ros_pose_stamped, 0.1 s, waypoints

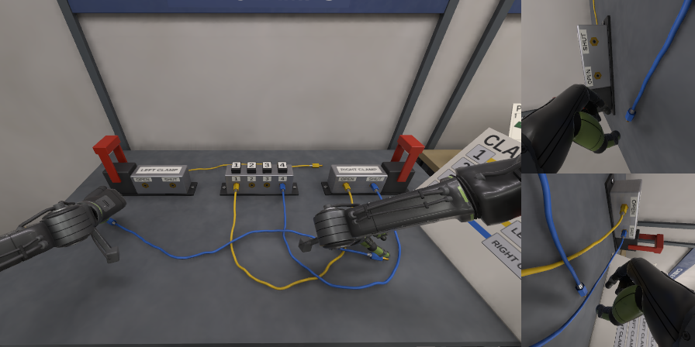R 444 -299 59, -21 -74 -64, 96 -28 1, 20, tips 15 22 125, 15 70 125, 6 44 74, -10 40 66, -21 39 59. L 548 441 58, 35 68 -64, -89 45 -1, 19, tips 15 -23 124, 15 -71 125, 6 -43 74, -10 -40 66, -21 -39 59. Base. Head 0 37. Camera 109 1 532, 79 0 -61, 0 -100 0
right_pose: {position: {x: 0.4435, y: -0.2991, z: 0.0586}, orientation: {x: 0.726, y: 0.543, z: -0.336, w: 0.256}}
right_gripper: {position: 0.0197}
right_thumb: {thumb_x: 0.0148, thumb_y: 0.0224, thumb_z: 0.1247}
right_index: {index_x: 0.0149, index_y: 0.0704, index_z: 0.1253}
right_middle: {middle_x: 0.0065, middle_y: 0.0440, middle_z: 0.0745}
right_ring: {ring_x: -0.0097, ring_y: 0.0401, ring_z: 0.0664}
right_little: {little_x: -0.0214, little_y: 0.0386, little_z: 0.0593}
left_pose: {position: {x: 0.5478, y: 0.4407, z: 0.0575}, orientation: {x: -0.475, y: 0.771, z: 0.218, w: 0.363}}
left_gripper: {position: 0.0194}
left_thumb: {thumb_x: 0.0152, thumb_y: -0.0226, thumb_z: 0.1238}
left_index: {index_x: 0.0155, index_y: -0.0708, index_z: 0.1250}
left_middle: {middle_x: 0.0057, middle_y: -0.0432, middle_z: 0.0739}
left_ring: {ring_x: -0.0096, ring_y: -0.0399, ring_z: 0.0657}
left_little: {little_x: -0.0212, little_y: -0.0388, little_z: 0.0592}
base: {forward: 0.0000, left: 0.0000, turn_left: 0.000}
head: {pan: -0.001, tilt: 0.651}

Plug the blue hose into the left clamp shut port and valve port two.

right_pose: {position: {x: 0.4452, y: -0.2930, z: 0.0308}, orientation: {x: 0.706, y: 0.566, z: -0.349, w: 0.243}}
right_thumb: {thumb_x: 0.0146, thumb_y: 0.0224, thumb_z: 0.1248}
right_index: {index_x: 0.0147, index_y: 0.0706, index_z: 0.1253}
right_middle: {middle_x: 0.0064, middle_y: 0.0431, middle_z: 0.0745}
right_ring: {ring_x: -0.0097, ring_y: 0.0401, ring_z: 0.0666}
right_little: {little_x: -0.0212, little_y: 0.0395, little_z: 0.0602}
left_pose: {position: {x: 0.5556, y: 0.4395, z: 0.0302}, orientation: {x: -0.475, y: 0.771, z: 0.218, w: 0.363}}
left_gripper: {position: 0.0197}
left_thumb: {thumb_x: 0.0153, thumb_y: -0.0223, thumb_z: 0.1239}
left_index: {index_x: 0.0152, index_y: -0.0710, index_z: 0.1250}
left_middle: {middle_x: 0.0056, middle_y: -0.0432, middle_z: 0.0740}
left_ring: {ring_x: -0.0096, ring_y: -0.0398, ring_z: 0.0657}
left_little: {little_x: -0.0210, little_y: -0.0388, little_z: 0.0592}
base: {forward: 0.0004, left: 0.0001, turn_left: 0.000}
head: {pan: -0.015, tilt: 0.656}
